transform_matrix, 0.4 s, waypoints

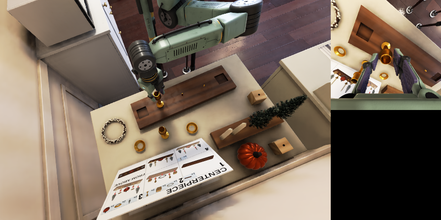R 608 -134 151, 0 0 -100, -74 67 0, 39. Base. Camera 932 -61 754, -37 -6 -93, 12 99 -12
matrix: -0.667 -0.745 0.001 0.608 -0.745 0.667 0.005 -0.134 -0.004 0.002 -1.000 0.151; gripper: 0.039
base: 0.000 0.000 0.000

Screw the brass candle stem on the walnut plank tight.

matrix: -0.669 -0.744 0.000 0.608 -0.744 0.669 0.003 -0.134 -0.002 0.002 -1.000 0.150; gripper: 0.016
